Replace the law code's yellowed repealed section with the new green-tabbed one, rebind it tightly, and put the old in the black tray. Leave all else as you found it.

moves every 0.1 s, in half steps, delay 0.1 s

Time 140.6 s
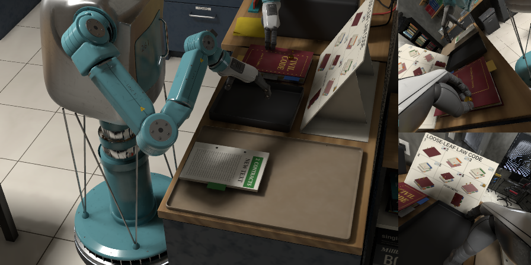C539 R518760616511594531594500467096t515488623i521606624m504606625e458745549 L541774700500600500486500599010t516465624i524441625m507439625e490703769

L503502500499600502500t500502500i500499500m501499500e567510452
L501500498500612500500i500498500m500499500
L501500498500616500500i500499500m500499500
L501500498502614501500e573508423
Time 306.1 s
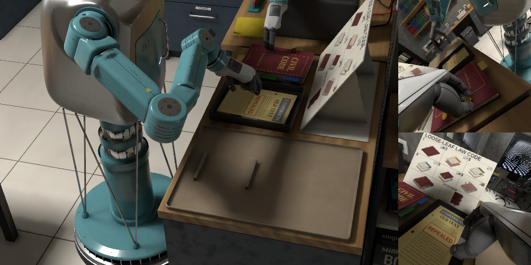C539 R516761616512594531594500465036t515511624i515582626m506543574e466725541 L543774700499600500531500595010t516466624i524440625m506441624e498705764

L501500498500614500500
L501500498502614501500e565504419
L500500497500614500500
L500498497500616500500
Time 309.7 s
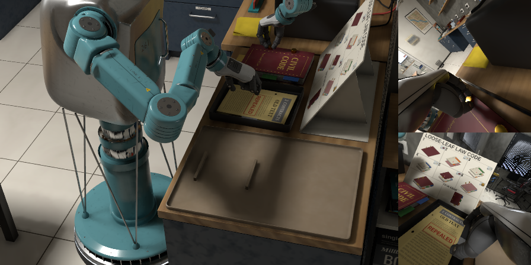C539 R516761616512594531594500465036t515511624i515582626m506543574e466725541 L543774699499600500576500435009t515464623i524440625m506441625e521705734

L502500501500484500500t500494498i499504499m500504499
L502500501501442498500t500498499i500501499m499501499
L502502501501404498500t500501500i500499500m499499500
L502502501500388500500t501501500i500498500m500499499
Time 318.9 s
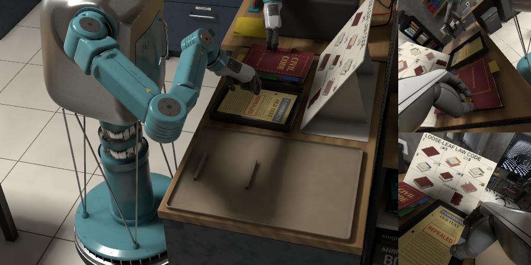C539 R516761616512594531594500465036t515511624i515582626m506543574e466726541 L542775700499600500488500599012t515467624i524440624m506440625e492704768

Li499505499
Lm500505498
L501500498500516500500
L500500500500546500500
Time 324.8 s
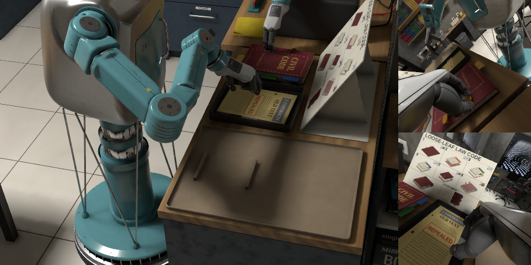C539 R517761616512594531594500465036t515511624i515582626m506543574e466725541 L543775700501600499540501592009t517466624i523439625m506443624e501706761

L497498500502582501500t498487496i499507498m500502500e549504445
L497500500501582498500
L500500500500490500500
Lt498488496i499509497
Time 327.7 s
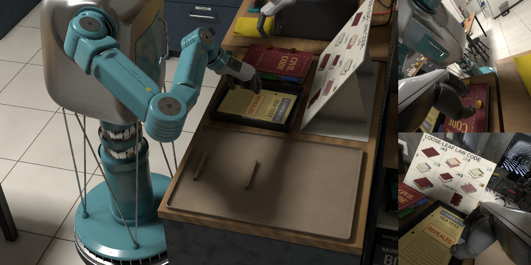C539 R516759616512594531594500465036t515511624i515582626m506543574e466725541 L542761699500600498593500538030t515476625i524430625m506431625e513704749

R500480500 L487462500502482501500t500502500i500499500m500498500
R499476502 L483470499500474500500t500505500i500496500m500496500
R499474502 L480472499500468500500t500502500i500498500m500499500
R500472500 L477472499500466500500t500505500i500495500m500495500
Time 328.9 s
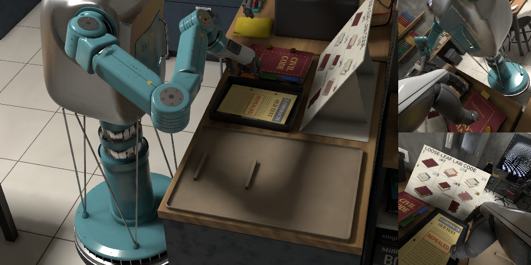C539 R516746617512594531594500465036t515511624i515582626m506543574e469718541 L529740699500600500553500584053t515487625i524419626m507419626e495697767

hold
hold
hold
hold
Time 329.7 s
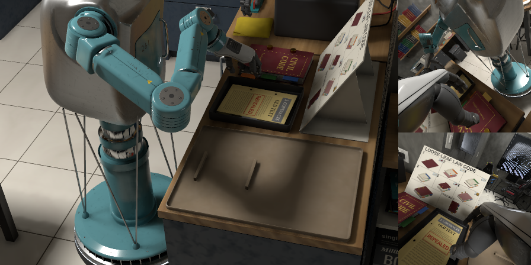C539 R516745617512594531594500465036t515511624i515582626m506543574e470718541 L527738699500600500547500588061t515491625i524416626m507415626e492697768

hold
hold
hold
hold
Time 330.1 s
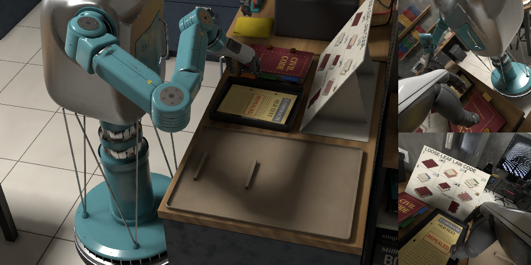C539 R516745617512594531594500465036t515511624i515582626m506543574e470718541 L527738699500600500547500588061t515491625i524416626m507415626e492697768

done
